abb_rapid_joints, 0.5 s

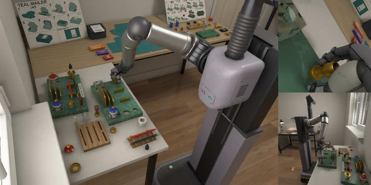R joints 118 13 -40 116 0 18 53, 322 -483 38, -2 0 -100, 20 -98 0, 35, tips 13 15 105, 19 63 106, 5 63 105, -8 34 55. Torso joints 749. Base. Camera 686 493 854, -35 -67 -65, -90 42 6
MoveAbsJ [117.6,13.0,-40.0,115.7,0.1,18.0,52.9], vmax, fine, tool0;
g_MoveTo 34.9;
Set_thumb [12.7,15.5,104.6];
Set_index [19.4,63.0,105.6];
Set_middle [5.3,63.0,105.1];
Set_ring [-8.1,34.1,54.9];
Set_torso [749.4];
Set_base [0.0,0.0,0.0];

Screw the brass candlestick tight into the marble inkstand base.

MoveAbsJ [124.2,33.5,-48.1,108.8,-64.0,49.0,34.8], vmax, fine, tool0;
Set_thumb [12.9,14.9,104.7];
Set_index [19.3,63.0,105.5];
Set_ring [-8.1,34.1,54.7];
Set_base [-0.1,-0.1,0.0];
